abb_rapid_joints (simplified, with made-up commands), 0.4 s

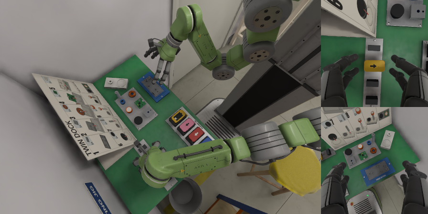R joints 47 -20 35 134 125 161 -171, 352 -400 178, 52 -19 -83, -43 -90 -6, 126, tips 18 -74 147, 18 74 147, -18 74 147, -18 -74 147. L joints -27 38 39 17 49 -103 60, 602 -143 65, 0 -32 -95, -100 -3 1, 76, tips 18 46 147, 18 -46 147, -18 -47 146, -18 46 147. Torso joints 691. Base. Camera 591 -45 798, -22 -29 -93, -76 64 -3
T_ROB_R: MoveAbsJ [47.4,-20.4,35.3,134.0,125.0,160.8,-170.9], v10, fine, tool0;
T_ROB_R: g_MoveTo 126.1;
T_ROB_R: Set_thumb [18.4,-73.9,146.7];
T_ROB_R: Set_index [18.4,73.7,146.7];
T_ROB_R: Set_middle [-18.4,73.7,146.7];
T_ROB_R: Set_ring [-18.4,-73.7,146.7];
T_ROB_L: MoveAbsJ [-26.5,37.6,39.0,17.2,48.5,-102.9,60.1], v10, fine, tool0;
T_ROB_L: g_MoveTo 76.0;
T_ROB_L: Set_thumb [18.4,46.1,146.5];
T_ROB_L: Set_index [18.4,-45.9,146.8];
T_ROB_L: Set_middle [-18.4,-46.5,146.3];
T_ROB_L: Set_ring [-18.4,45.8,146.7];
Set_torso [691.3];
Set_base [0.0,0.0,0.0];

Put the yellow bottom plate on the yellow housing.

T_ROB_R: Set_index [18.4,73.6,146.7];
T_ROB_R: Set_middle [-18.4,73.6,146.7];
T_ROB_L: MoveAbsJ [-26.9,37.9,36.6,17.4,47.2,-100.3,59.2], v40, fine, tool0;
T_ROB_L: g_MoveTo 76.7;
T_ROB_L: Set_thumb [18.4,46.3,146.5];
T_ROB_L: Set_index [18.4,-46.5,146.7];
T_ROB_L: Set_middle [-18.4,-46.2,146.3];
T_ROB_L: Set_ring [-18.4,46.2,147.1];
